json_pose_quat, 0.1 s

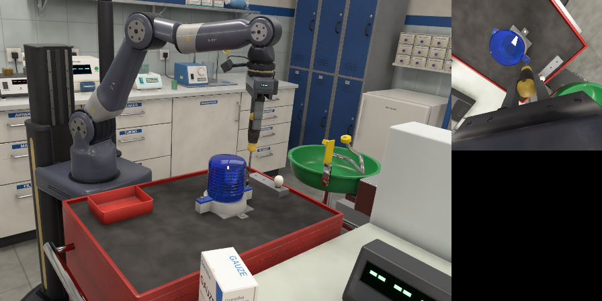R 594 104 1107, -1 0 -100, -68 74 1, 31. Camera 1087 -727 1358, -54 78 -33, 81 59 7
{"arm": {"position": [0.594, 0.104, 1.107], "rotation": [0.002, 0.363, -0.932, -0.002], "gripper": 0.031}}

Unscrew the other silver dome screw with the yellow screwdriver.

{"arm": {"position": [0.592, 0.105, 1.104], "rotation": [0.003, 0.581, -0.814, -0.006], "gripper": 0.022}}
